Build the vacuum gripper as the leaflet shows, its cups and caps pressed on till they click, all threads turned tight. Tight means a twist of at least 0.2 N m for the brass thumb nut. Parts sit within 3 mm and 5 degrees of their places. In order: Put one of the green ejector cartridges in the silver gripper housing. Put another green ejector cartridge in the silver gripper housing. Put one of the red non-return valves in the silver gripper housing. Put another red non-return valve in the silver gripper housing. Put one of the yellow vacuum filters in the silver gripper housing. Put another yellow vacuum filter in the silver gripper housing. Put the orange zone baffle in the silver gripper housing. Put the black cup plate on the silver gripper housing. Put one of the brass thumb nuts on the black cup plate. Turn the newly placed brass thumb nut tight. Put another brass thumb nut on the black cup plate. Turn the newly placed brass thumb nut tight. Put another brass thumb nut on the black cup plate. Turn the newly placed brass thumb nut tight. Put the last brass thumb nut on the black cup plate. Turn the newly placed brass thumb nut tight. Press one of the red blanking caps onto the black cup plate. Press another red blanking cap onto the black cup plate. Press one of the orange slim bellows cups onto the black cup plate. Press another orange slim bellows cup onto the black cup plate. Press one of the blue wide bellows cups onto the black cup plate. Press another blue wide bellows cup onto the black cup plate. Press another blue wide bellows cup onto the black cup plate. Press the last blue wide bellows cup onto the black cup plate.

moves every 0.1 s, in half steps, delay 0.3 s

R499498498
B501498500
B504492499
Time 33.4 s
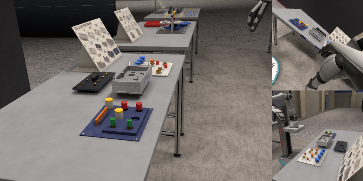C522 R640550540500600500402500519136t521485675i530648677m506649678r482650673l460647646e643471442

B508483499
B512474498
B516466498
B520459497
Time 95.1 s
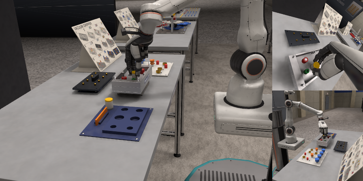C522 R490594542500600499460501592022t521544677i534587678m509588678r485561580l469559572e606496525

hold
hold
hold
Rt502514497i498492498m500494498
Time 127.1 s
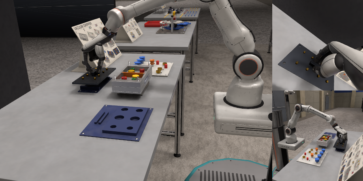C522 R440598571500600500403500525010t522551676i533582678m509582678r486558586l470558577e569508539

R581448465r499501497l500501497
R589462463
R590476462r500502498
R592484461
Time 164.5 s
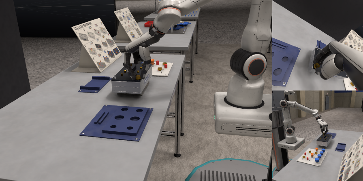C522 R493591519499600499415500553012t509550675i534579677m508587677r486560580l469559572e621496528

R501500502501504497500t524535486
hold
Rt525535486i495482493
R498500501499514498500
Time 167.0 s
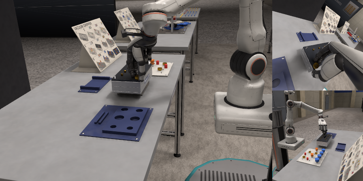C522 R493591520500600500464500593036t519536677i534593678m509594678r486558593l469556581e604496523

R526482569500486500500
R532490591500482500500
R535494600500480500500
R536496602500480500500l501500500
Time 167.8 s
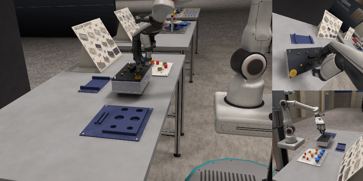C522 R501583544501600499448501585031t521540676i534593678m509593678r486557594l469555584e623496527

R537506604503482501500
R537510604503482501500
R537512604503480501500
R536516602503480501500
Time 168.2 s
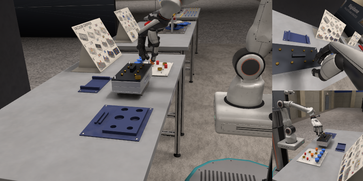C522 R509584567501600499434501576031t521540676i534593678m509593678r486557594l470555584e632498521

R533520599503482501500
R534528596503482501500
R534538596503482501500
R531550589503484501500
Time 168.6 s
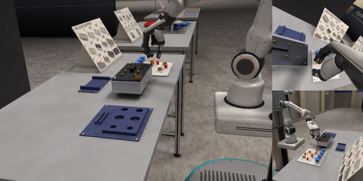C522 R516587589501600498424502565031t521540676i534593678m509593678r486557594l470555584e627498516

R525562574503488501500
R520566552503490501500
R511558528
R504540509
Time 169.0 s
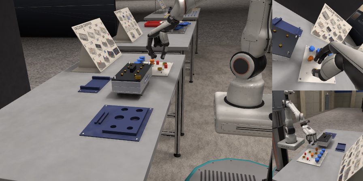C522 R522594609500600499415501553031t521540676i534593678m509593678r486557594l470555584e615496522

hold
R499502498
hold
R501500497
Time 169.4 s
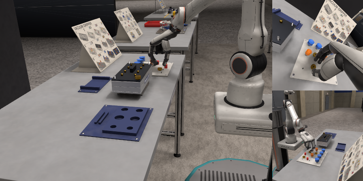C522 R525607617500600499413501549031t521540676i534593678m509593678r486557594l470555584e609496530

R502506499
R500518500
R500528500
R502526499
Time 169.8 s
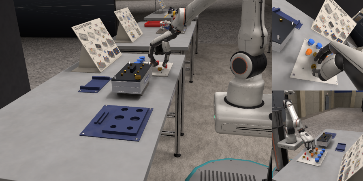C522 R525607617500600500413500550031t521540676i534593678m509593678r486557594l470555584e609496530

R502516499
R500506500
hold
hold
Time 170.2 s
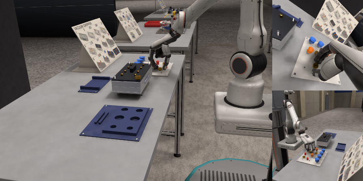C522 R525612617500600500413500550031t521540676i534593678m509593678r486557594l470555584e608496532

Rt500504500i499496500m500495500
hold
Rt500505500i500496500m500495500
Rt500505500i500496500m500495500
Rt500506500i500496500m500495500
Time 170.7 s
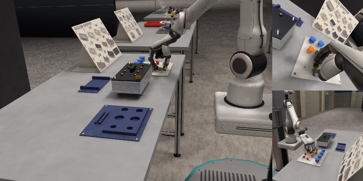C522 R525612617500600500413500550031t521540677i534592678m509592678r486557594l470555584e608496532

Rt500506500i500495500m500495500
Rt500507499i500495500m500495500
Rt500504499i500499500m500499499
Rt500509497i499498499m500497498r500500498l500500499
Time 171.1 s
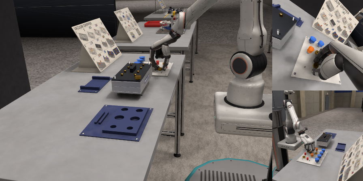C522 R525612617500600500413500550022t521543677i534587678m509585678r486557594l470555584e608496532

Rt501514496i499496498m500496497r500500496l500500496
R500496500t501516496i499495498m500494498r500500496l501501496
R500480500t501514496i499494498r500500496l501501496
R498456494501498502500t501511497i499495498r500500496l501501496
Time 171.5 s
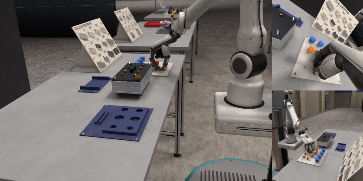C522 R525612617500600500413500550019t521544677i534585678m509584678r486557594l470555584e608496532

R493432486500494500500t500508498m499495498r500500496
R481424471500486500500r500501496l500501497
R465422451500476500500t500510498r499501496l500501497
R453432432499466498500t501512497i499494499m500494498r499501496l500501497
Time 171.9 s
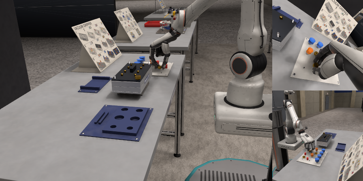C522 R525608616500600500413500549017t522546677i534586678m509584678r486557588l470557579e609496530

R449446425499462498500t501513496m500494497r499501496l500501497
R446460424498462501500i499493498
R445470422496462501500r500502498l500501498
R445476422496462501500
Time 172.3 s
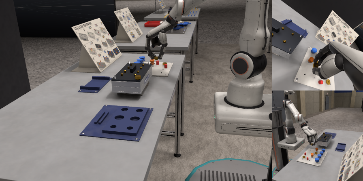C522 R518592607500600501406500534017t522546677i534586678m508583678r486558583l470558575e613496524

R445482422496462501500
R445484422496462501500t500513497r499502499
R445486422496462501500
R447490422496462501500
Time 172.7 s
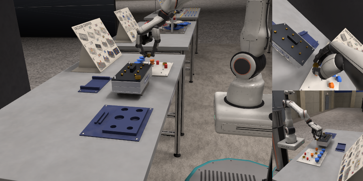C522 R508586592500600501400500510017t522546677i534585678m509583678r486559581l469559573e614496525

R447492422496462501500
R445492422498462501500
R445494422498462501500
R445496422496462501500
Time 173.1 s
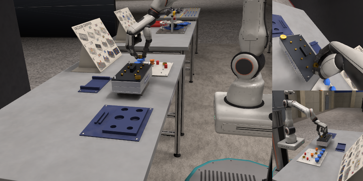C522 R496583575501600501402501481017t522546677i534585678m509583678r485561580l469559572e609496528

R447496422496462501500
R447498422496462501500
R447500422496462501500
R449502425498462501500
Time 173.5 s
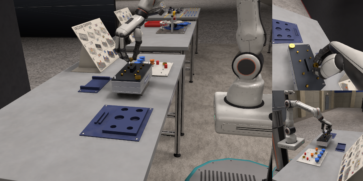C522 R484581556501600501413501451017t522546677i534585678m509583678r485561580l469559572e601497532

R449504427498464501500
R457508437496470501500
R471514457497480503500
R485514478497488503500
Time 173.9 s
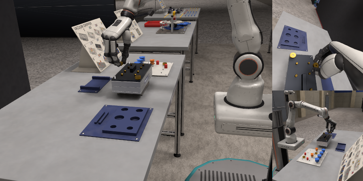C522 R474581541501600501427501431017t522546677i534585678m509583678r485561580l469559572e588499534

R496508491
hold
Rt500511497i499495498m500496498
Rt499509498m500497499
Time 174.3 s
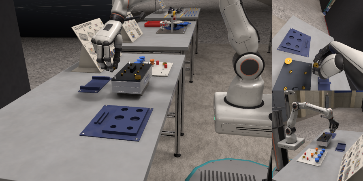C522 R466583530500600501442501418017t522546677i534585678m509583678r485561580l469559572e579503535

R504498499i499495499
R509500495499500498500
R512502491499500496500m500496498
R514506491499500496500
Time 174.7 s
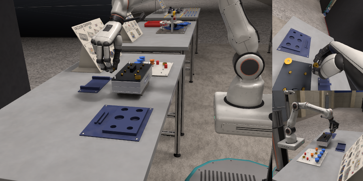C522 R465584529500600500443500418017t521546677i534586678m509583678r485561580l469559572e579503535

R512508491
R507508495499500498500
R504508499
R503510501
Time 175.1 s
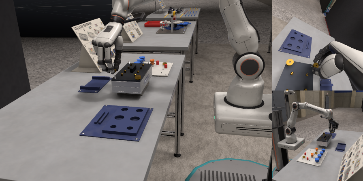C522 R467585527502600499443500418017t521546677i534585678m509584678r485561580l469559572e579502534

R503510501
R503508501
R503508501t501509497
R503508501
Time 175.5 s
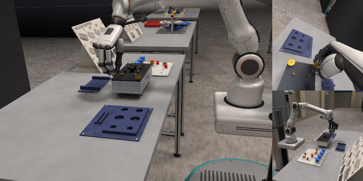C522 R468588527503600499443501418017t521546677i534585678m509584678r485561580l469559572e579503534

R503506501
hold
hold
Rt500506499i499497499m500498499
